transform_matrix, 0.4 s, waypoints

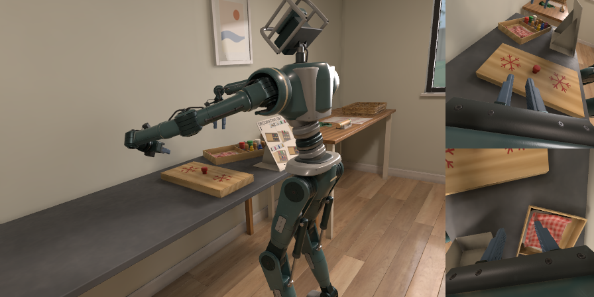R 585 -42 1040, 0 10 -99, 100 6 1, 55. L 516 393 1007, 22 -86 -47, -97 -24 -1, 24. Base. Camera -615 1130 1336, 69 -68 -25, -71 -70 -8
right matrix: -0.056 0.998 -0.001 0.585 0.993 0.055 0.103 -0.042 0.103 0.005 -0.995 1.040; gripper: 0.055
left matrix: 0.109 -0.970 0.216 0.516 -0.458 -0.242 -0.856 0.393 0.882 -0.006 -0.470 1.007; gripper: 0.024
base: 0.000 0.000 0.000

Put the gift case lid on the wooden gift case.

right matrix: -0.055 0.998 0.000 0.585 0.993 0.055 0.103 -0.042 0.103 0.005 -0.995 1.040
base: -0.002 0.044 0.011
